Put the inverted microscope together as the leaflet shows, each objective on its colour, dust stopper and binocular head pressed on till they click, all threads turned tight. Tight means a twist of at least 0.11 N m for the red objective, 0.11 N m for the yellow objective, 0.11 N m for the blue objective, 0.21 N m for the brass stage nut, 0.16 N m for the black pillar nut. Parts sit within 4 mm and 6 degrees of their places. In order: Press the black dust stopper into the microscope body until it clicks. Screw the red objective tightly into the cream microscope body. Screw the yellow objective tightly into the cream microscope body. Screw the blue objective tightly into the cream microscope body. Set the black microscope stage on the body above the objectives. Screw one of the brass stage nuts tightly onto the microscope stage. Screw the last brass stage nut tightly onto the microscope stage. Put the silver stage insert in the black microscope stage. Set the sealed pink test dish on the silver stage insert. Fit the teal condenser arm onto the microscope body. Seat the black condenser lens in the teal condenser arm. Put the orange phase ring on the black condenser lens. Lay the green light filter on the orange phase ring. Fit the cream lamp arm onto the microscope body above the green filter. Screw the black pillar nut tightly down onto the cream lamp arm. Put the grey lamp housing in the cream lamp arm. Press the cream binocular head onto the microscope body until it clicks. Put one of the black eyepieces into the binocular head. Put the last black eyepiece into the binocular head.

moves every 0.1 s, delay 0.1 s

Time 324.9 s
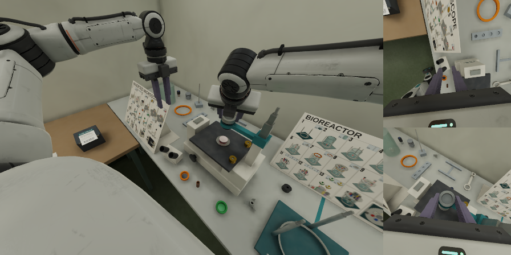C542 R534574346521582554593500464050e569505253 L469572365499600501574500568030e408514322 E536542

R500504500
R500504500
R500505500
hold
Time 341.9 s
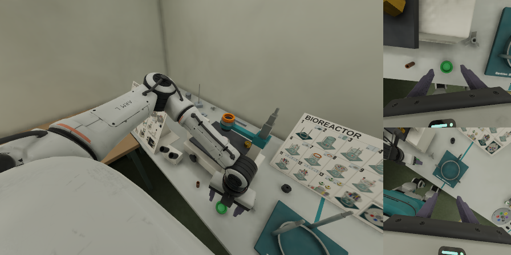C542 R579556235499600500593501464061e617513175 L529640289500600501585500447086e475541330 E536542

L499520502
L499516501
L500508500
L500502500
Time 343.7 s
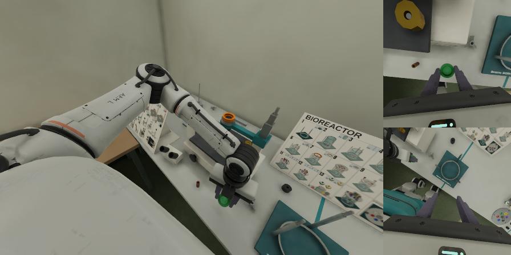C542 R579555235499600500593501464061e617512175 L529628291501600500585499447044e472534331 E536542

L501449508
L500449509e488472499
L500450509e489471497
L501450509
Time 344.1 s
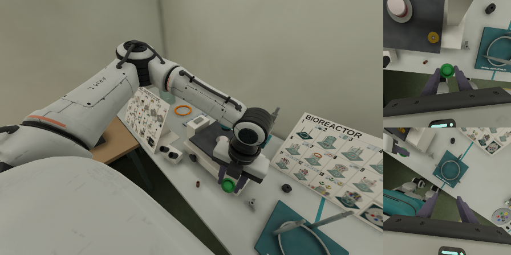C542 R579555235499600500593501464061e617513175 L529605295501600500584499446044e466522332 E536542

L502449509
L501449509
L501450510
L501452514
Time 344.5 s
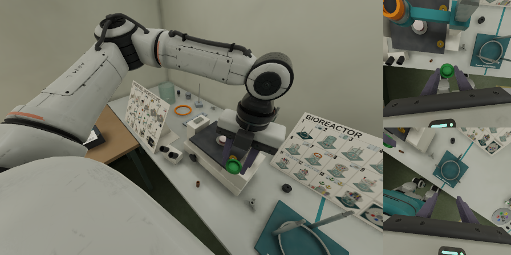C542 R579555235499600500593501464061e617512175 L530582299501600500585499447044e461512330 E536542

L502455520e495482494
L503462530e496486495
L504470539
L504481546
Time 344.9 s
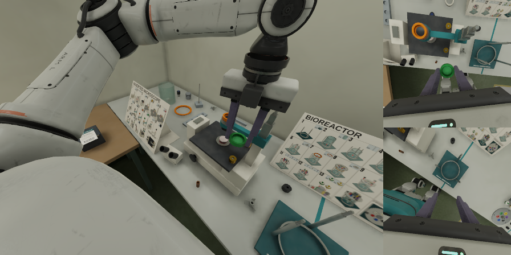C542 R579555235499600500593501464061e617513175 L531562313500600499584499446044e458505328 E536542

L505490549
L505497551
L505500550
L504504544e509503500
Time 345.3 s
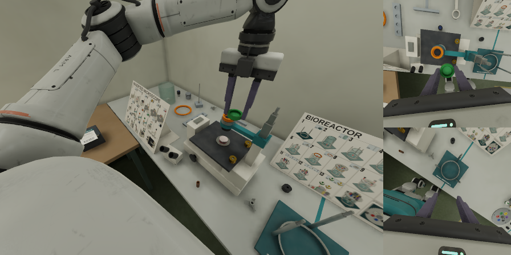C542 R579555235499600500593501464061e617513175 L533559332500600499585499447044e459506328 E536542

L504507534
L503511520502500500500
L501514509
L500510503
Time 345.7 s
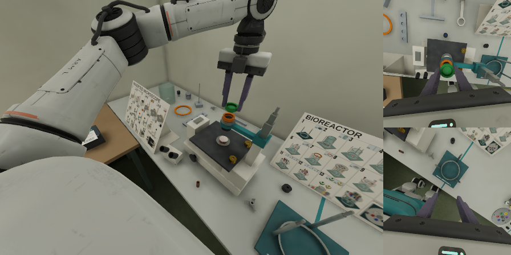C542 R579555235499600500593501464061e617512175 L534563344500600500585500447044e462509329 E536542

hold
hold
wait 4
L501501500
L501503500
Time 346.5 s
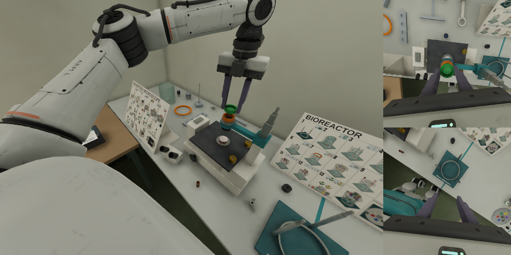C542 R579555235499600500593501464061e617513175 L534564345500600500585500447044e462510329 E536542

L500504500
L500505500
L500505500
L500505500
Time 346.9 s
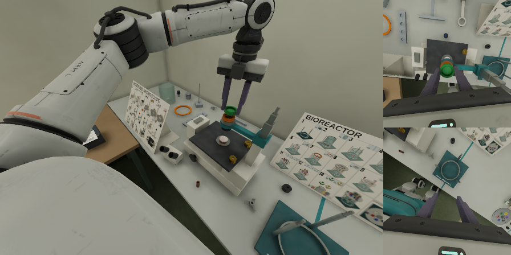C542 R579555235499600500593501464061e617513175 L534566345500600500585500447044e462511329 E536542

L500504500
L500504500
L500505499
L500505499
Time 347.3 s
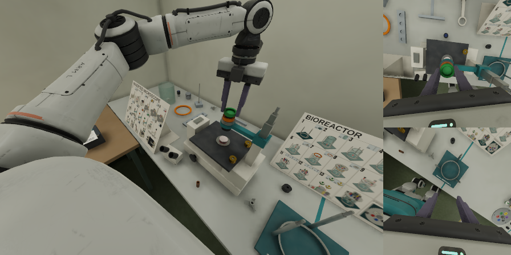C542 R579555235499600500593501464061e617513175 L534569345500600500585500447044e461512330 E536542

L500504500
L500505500
L500506500
L500507500499500501500
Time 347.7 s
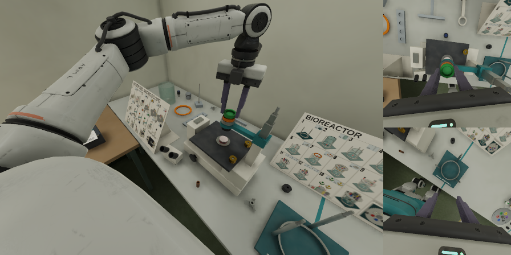C542 R579555235499600500593501464061e617513175 L534570345500600500585500447044e461512330 E536542

L500504500
hold
hold
L500500501500500500500
hold
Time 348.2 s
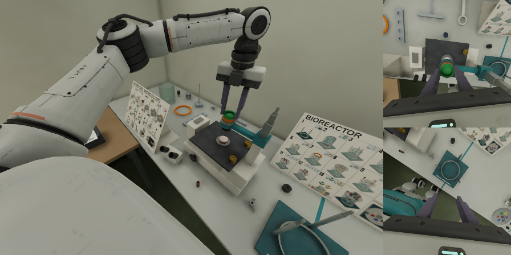C542 R579555235499600500593501464061e617513175 L534571345500600500585500447044e461513331 E536542

hold
L500501500
L500501500500500500511
hold
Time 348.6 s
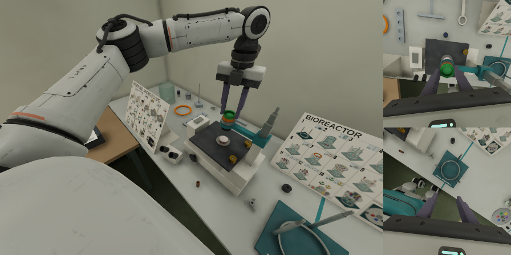C542 R579555235499600500593501464061e617513175 L534571345500600500585500447044e461513331 E536542

hold
hold
hold
hold
R509500501500495500500 L500494500
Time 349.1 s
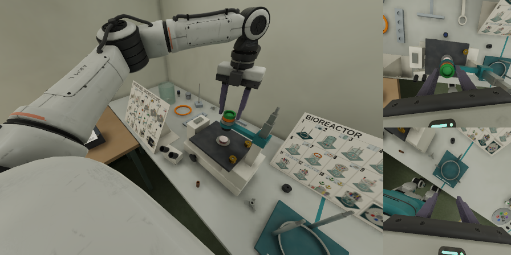C542 R579555235499600500593501464061e617512175 L534571345500600499585500447055e461513331 E536542

R520500502500488500500 L499488499
R532500503500482500500 L495486497
R541499504500477500500 L488487495
R545499504500474499500 L476487492500500501500
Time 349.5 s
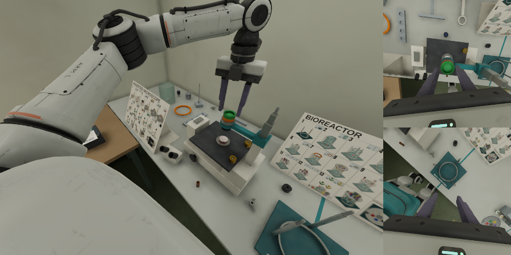C542 R590555236498600500599502485061e617516173 L532566344500600500585500447055e460512330 E536542

R547499504501472499500 L465487488
R547499505501472499500 L458486485e458494500
R547499505500472498500 L455485483500500500500
R548499505500472498500e500498503 L456486484
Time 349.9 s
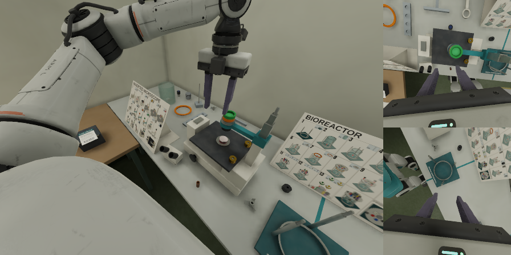C542 R611555238498600500596502527061e618520171 L517560338500600500585500447055e446509331 E536542

R547499505501472499500e500497504 L459488485
R545498505501473499500e500496505 L469490488
R542499504500476498500e500493508 L479493492
R533499504501481498500e500493507 L490497497
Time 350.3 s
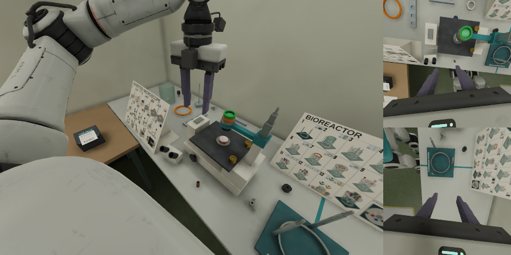C542 R631554240498600500577502564061e619520173 L501555333500600501585500447055e430509329 E536542

R522499503501487498500 L497499499500500501500
R511500502
R503500501500499499500
hold
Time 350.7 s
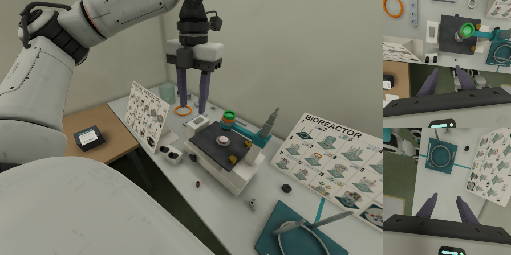C542 R639554241500600500566500575061e619518175 L499555332500600501585501447055e428509328 E536542

hold
hold
B500500505
B500500513
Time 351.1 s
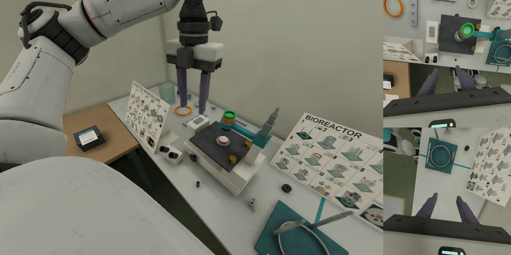C542 R639554241500600500566500575061e618518175 L499555332499600501585501447055e428509328 E536542

B500500523
R500500501 B500500533
R500500502500499500500 L499500500 B500500541
B501500548
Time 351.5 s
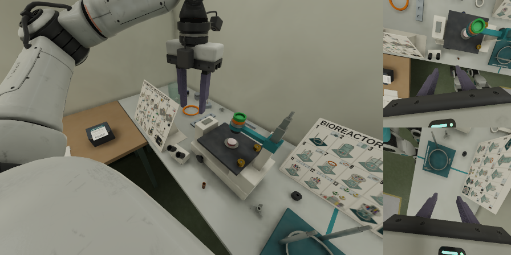C542 R639554241500600500566500575061e619518176 L499555332499600501585501447055e428509328 E536542

L499500500 B501500556
B500500563
B500500568
R499499500 L499500500 B500500571
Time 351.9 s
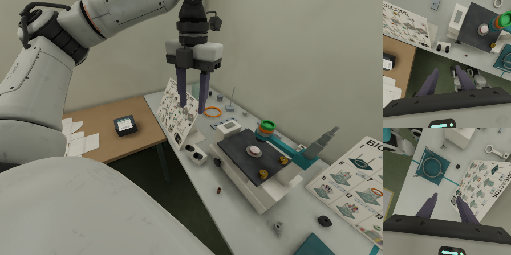C542 R639554241500600500566500575061e618518172 L499555332499600501585501447055e430509330 E536542

B501500575
B501500577
R500500501 B500500578
B500500578
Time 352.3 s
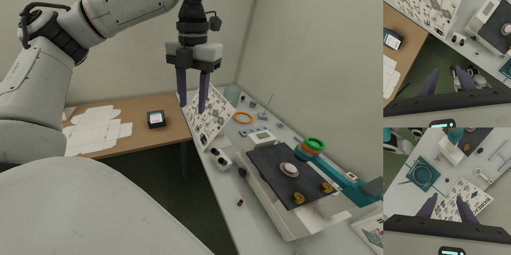C542 R639554241500600500566500575061e617518172 L499555332500600501585501447055e431509330 E536542

B501500577
B501500575
B500500571
B500500566
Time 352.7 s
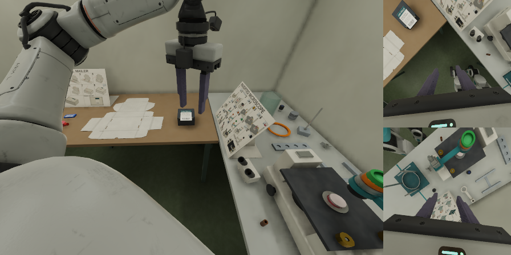C542 R639554242500600500566500575061e619518176 L499555332500600501585501447055e427509328 E536542

B500500560
R500500499 B500500554
B501500546
R500500499 B501500538
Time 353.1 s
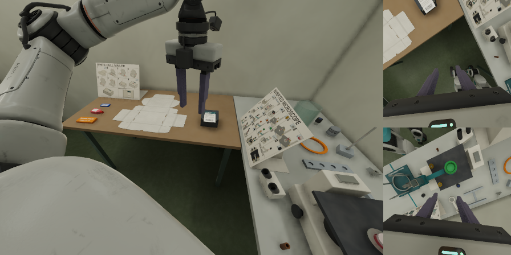C542 R639554241500600500566500576061e618518174 L499555332500600501585501447055e429509329 E536542

L501500500 B500500530
R501500499 B500500521
B500500511
R501500499 L501500500
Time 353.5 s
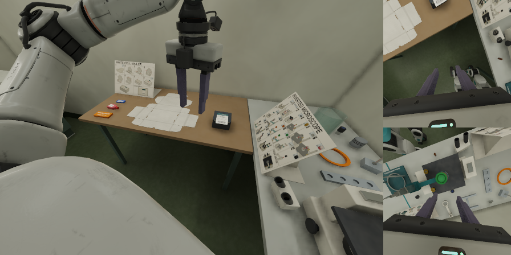C542 R639554241500600500566500575061e619518175 L499555332500600501585501447055e428509328 E536542

hold
hold
L500500500
hold
hold
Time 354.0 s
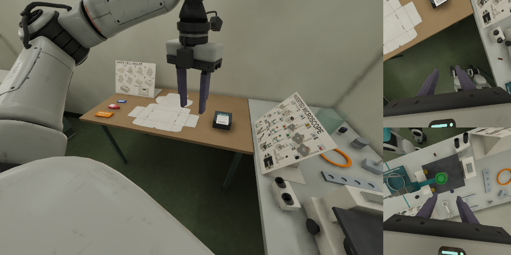C542 R639554241500600500566500575061e619518176 L499555332499600501585501447055e428509328 E536542

E499500
E487500
E464500
E433500
E403500
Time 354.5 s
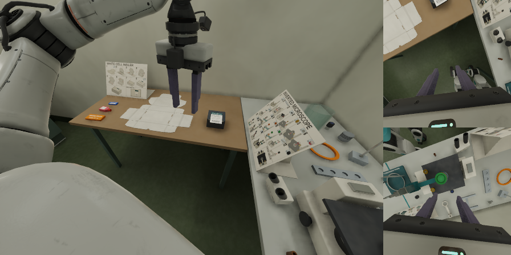C542 R637554253500600500559500581061e623518187 L490555332499600501589501454055e419509322 E531542

E377500
E359500
E349500
E349500
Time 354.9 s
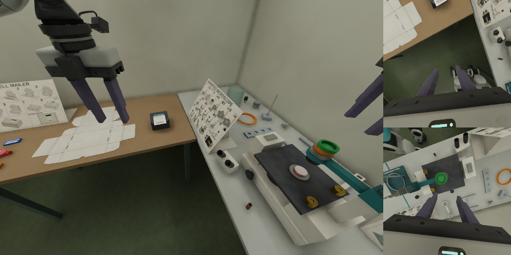C542 R603554321500600500509500600061e625518256 L437555312499600500600501507055e381509267 E500542

E358500
E377500
E403500
E436500
